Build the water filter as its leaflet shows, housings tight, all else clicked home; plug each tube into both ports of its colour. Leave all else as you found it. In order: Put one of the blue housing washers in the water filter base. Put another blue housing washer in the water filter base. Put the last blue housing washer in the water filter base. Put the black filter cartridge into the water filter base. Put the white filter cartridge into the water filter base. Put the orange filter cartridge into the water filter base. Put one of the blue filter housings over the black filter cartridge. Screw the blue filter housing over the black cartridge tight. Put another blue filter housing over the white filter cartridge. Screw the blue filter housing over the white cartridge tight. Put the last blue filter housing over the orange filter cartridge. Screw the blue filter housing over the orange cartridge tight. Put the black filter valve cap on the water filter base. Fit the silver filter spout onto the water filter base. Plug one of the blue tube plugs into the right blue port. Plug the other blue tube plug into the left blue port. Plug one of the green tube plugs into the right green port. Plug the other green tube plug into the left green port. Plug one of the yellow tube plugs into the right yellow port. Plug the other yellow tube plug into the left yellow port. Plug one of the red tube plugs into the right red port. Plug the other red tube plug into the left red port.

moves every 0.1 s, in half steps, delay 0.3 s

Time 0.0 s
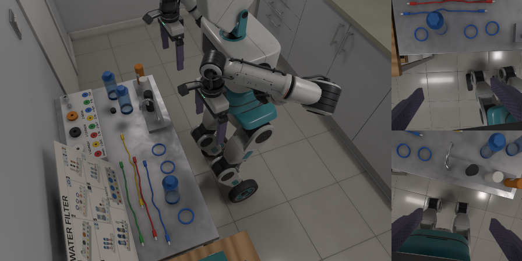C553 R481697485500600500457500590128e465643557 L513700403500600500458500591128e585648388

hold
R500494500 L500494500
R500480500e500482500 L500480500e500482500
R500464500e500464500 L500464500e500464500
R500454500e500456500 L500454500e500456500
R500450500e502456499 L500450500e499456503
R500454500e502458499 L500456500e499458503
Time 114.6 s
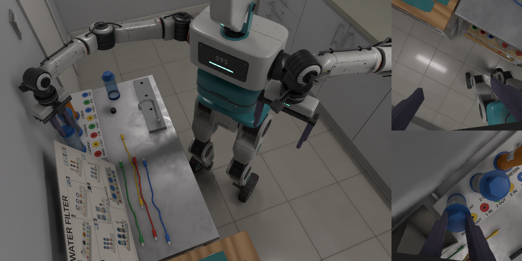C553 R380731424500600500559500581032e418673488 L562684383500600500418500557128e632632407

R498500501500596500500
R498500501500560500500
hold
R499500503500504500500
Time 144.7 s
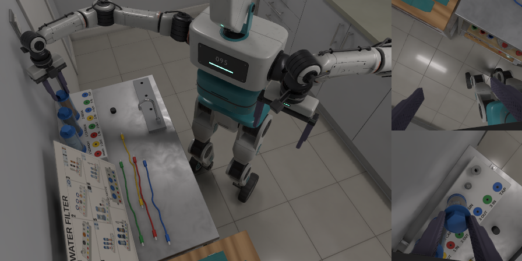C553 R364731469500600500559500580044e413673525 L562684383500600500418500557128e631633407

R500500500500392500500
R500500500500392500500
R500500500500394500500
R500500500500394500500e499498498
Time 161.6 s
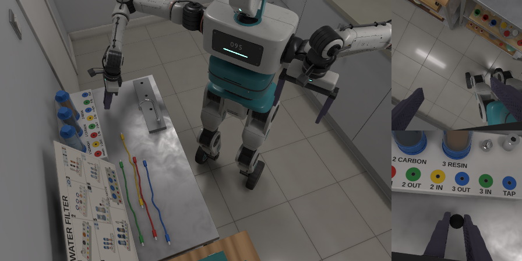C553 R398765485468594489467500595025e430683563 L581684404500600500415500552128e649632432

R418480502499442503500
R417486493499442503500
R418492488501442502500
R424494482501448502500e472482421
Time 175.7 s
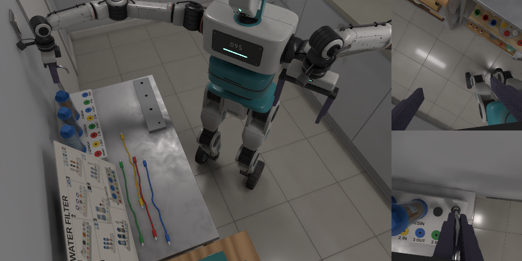C553 R351735494486599495466500594009e425674536 L581684404500600500415500552128e649632432

R500524500
R498528501
R498530501
R499520503e501496502
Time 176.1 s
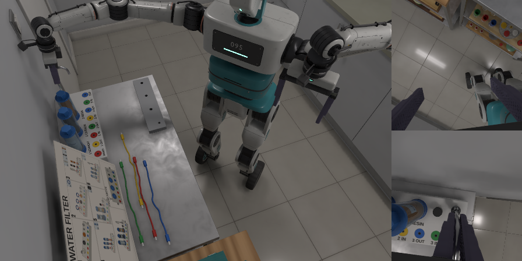C553 R352736494486599495467500594009e425675537 L581684405500600500415500552128e649632432

R501510502e501494502
R501502502
R501494502
hold
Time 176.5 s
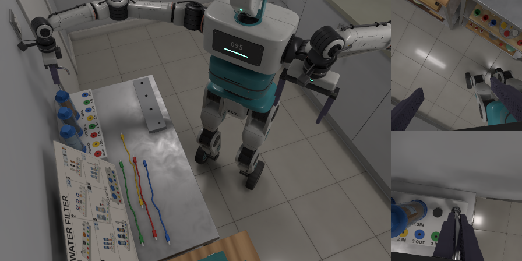C553 R351737494486599495467500594009e425674536 L581684405500600500415500552128e649632432

hold
hold
R503504501
R501516502
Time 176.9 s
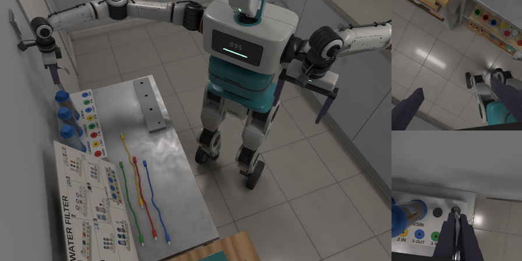C553 R351737494486599495467500594009e425674537 L581684404500600500415500552128e649632432

R501526502
R501534502
R501540502
R501544502
hold
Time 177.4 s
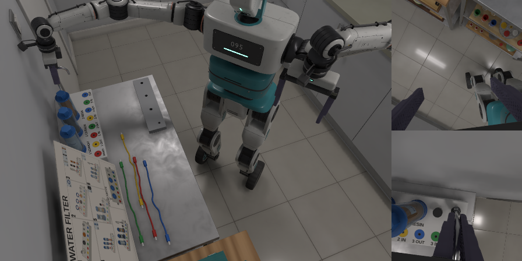C553 R351737494486599495467500594009e425674536 L582684405500600500415500552128e649632432

R501542502
R501530502
R501518502
R501510502
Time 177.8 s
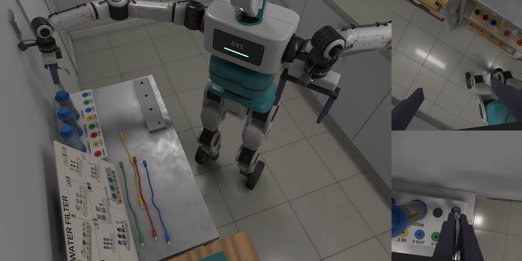C553 R351737494485599495467500594009e425674536 L582684405500600500415500552128e649632432

R501504502
R501502502
hold
hold
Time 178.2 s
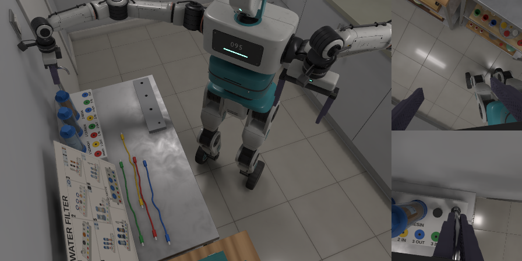C553 R351737494486599495467500594009e425674537 L581684404500600500415500552128e649632432

R503510501
R503518501
R501530502
R501542502
R501546502
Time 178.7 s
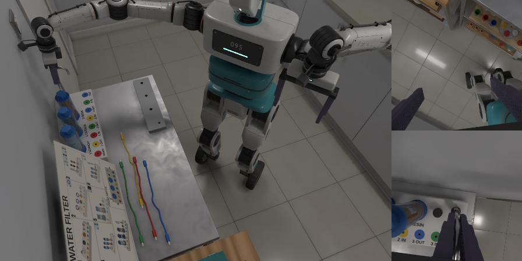C553 R351737494485599495467500594009e425674537 L581684404500600500415500552128e649632432

R501550502
hold
R501548502
R501534502
R501520502
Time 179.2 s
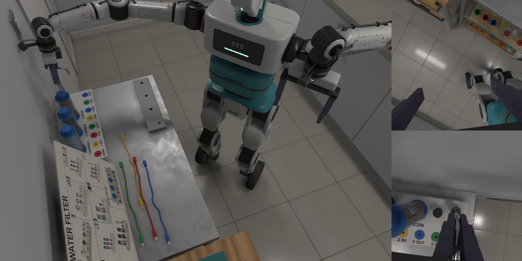C553 R351737494485599495467500594009e425675536 L582684405500600500415500552128e649632432

R501510502
R501504502
hold
hold
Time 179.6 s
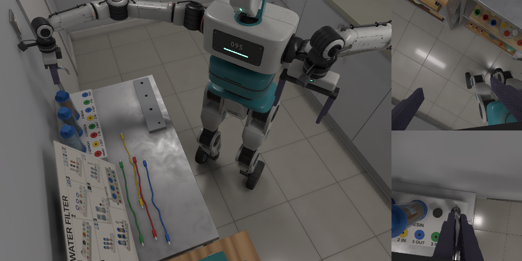C553 R351737494485599495467500594009e425675537 L581684404500600500415500552128e649632432

R503510501
R503518501
R501530502
R501542502
R501548502
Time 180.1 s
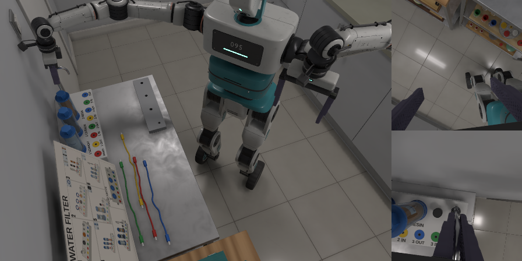C553 R351737494485599495467500594009e425675537 L581684404500600500415500552128e649632432

R501552502
hold
R501550502
R501534502
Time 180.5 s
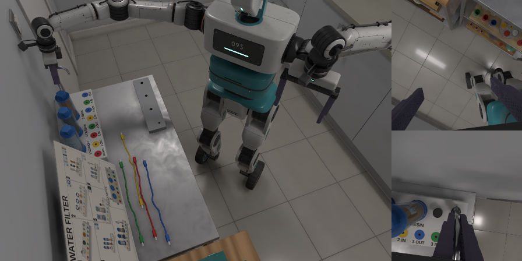C553 R351737494485599495467500594009e425675536 L582684405500600500415500552128e649632432

R501518502
R501510502e499496498
R501504502e501490495
R503502501
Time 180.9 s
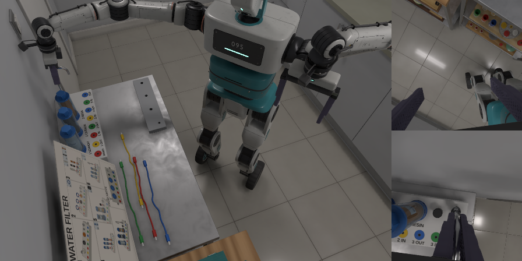C553 R351737494485599495467500594009e425675537 L582684405500600500415500552128e649632432

hold
hold
hold
hold
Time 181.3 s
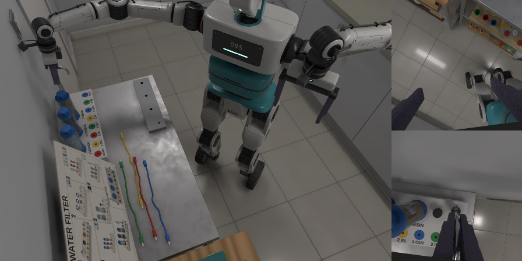C553 R351737494485599495467500594009e425674538 L581684404500600500415500552128e649632432

hold
hold
R503504501
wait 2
R503514501
R504524502
R503538501
R501550502
R502556503
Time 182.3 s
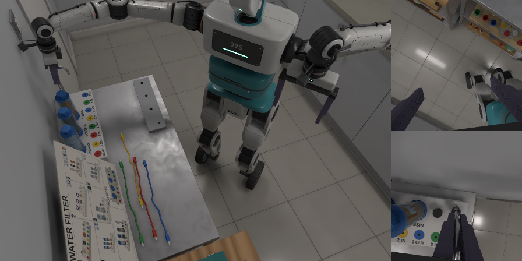C553 R351737494485599495467500594009e425674537 L581684404500600500415500552128e649632432

R502560503
hold
R501550502
R501534502
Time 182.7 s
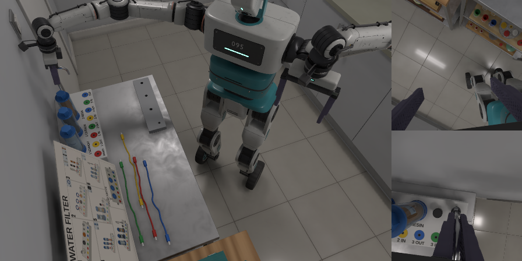C553 R351737494485599495467500594010e425674536 L582684405500600500415500552128e649632432

R501518502
R501510502
R501504502
R501502502
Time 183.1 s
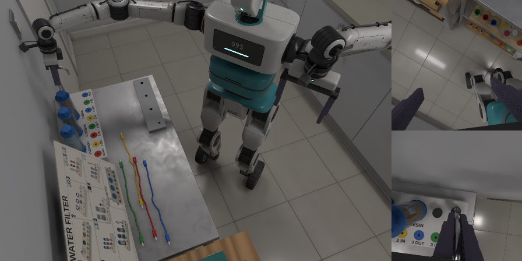C553 R351738494485599495467500594009e425675537 L582684405500600500415500552128e649632432

hold
hold
R500502500501500497517
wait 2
R501502502
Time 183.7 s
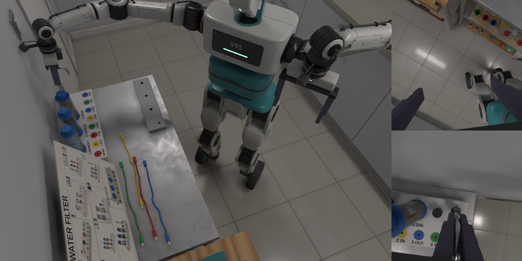C553 R351738494485599495467500594009e425675538 L581684404500600500415500552128e649632432

hold
hold
hold
hold
hold
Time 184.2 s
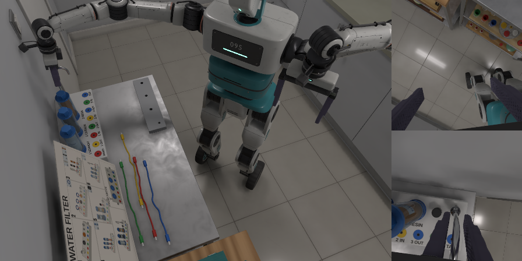C553 R351738495486599495467500594026e425675538 L581684404500600500415500552128e649632432

hold
hold
R499500498
hold
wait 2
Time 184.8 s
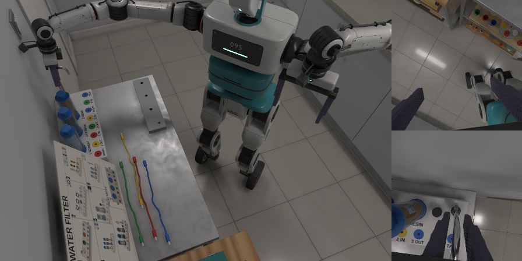C553 R351738495486599495467500594026e425675537 L581684404500600500415500552128e649632432

R517474506
R535450512
R541442515
R541442515502498499496
R541434511503488494500
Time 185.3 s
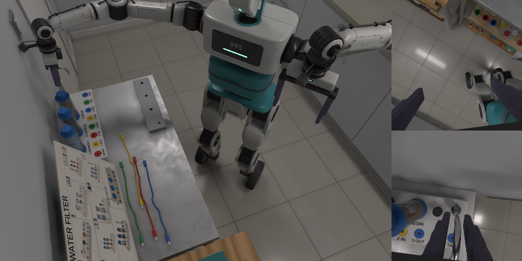C553 R353736495486599495467500594026e425674539 L581684404500600500415500552128e649632432

R546428503505478488500
R570446484509468483500e503474489
R595472468512462481500e500482488
R603502458515460482500e498492485
